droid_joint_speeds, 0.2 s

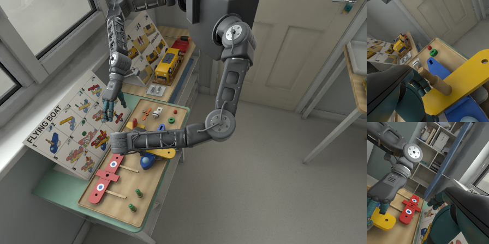R joints 85 21 -104 97 36 -32 65, 547 124 167, 17 28 -94, 68 67 32, 96, tips 15 -12 123, 23 106 124, 6 106 125, -10 41 66. L joints 52 48 -62 78 104 -89 -112, 498 263 54, 9 -8 -99, 68 74 0, 47, tips 15 -16 124, 23 -78 125, 6 -78 125, -10 -43 56. Torso joints 268. Base. Camera 500 781 867, -23 -55 -81, -91 42 -3

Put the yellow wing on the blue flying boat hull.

[0.00, 0.00, 0.00, 0.00, 0.00, 0.00, 0.00, 0.00, 0.000, 0.000, 0.000, 0.000, 0.000, 0.000, 0.000, 0.000, 0.000, 0.000, 0.000, 0.000, 0.00, 0.00, 0.00, 0.00, 0.00, 0.00, 0.00, 0.65, -0.010, 0.103, 0.025, 0.005, -0.055, 0.010, 0.002, -0.046, 0.010, 0.000, 0.000, 0.000, 0.000, 0.000, 0.000, 0.00]
